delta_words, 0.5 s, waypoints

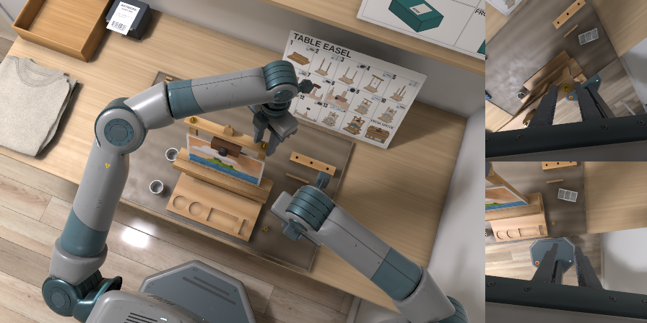R 123 1089 150, 0 100 0, 80 0 -60, 34. L 56 1105 368, -8 98 -20, 63 -11 -77, 38. Camera 1455, 0 96 28, 100 0 0

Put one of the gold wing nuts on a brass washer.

R right 0 tipaway 0 L left 11 up 31 away 37 tipaway 2 ccw 3
